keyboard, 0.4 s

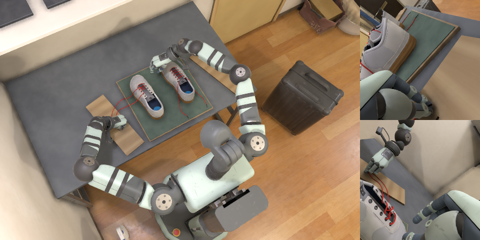R -36 1328 737, -28 95 -13, -92 -30 -27, 9, tips 12 24 105, 13 54 106, 5 36 63, -8 34 56. L -198 1478 500, -1 100 0, -80 -1 -59, 0, tips 11 -36 105, 17 -41 105, 5 -38 55, -8 -35 49. Base. Camera 2260, 6 94 35, 100 -6 0

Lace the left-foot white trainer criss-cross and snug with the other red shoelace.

L> z7 thumb -1 13 0 index -3 -15 1 middle 0 0 5 ring 0 1 4
